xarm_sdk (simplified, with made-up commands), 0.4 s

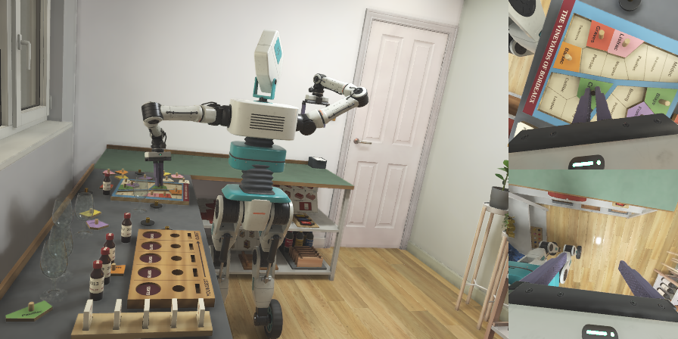R 282 -373 423, 0 0 -100, 0 -100 0, 128. L 149 476 42, -22 -11 -97, -47 88 1, 11. Base. Camera -1830 495 614, 94 -25 -22, -22 -97 13
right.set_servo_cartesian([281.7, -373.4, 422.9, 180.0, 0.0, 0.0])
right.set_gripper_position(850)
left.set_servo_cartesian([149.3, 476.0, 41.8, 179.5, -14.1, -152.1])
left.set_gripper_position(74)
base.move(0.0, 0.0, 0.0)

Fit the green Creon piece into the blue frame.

left.set_servo_cartesian([149.0, 476.5, 39.4, 179.5, -14.1, -152.1])
left.set_gripper_position(206)
base.move(-0.2, 0.0, 0.0)
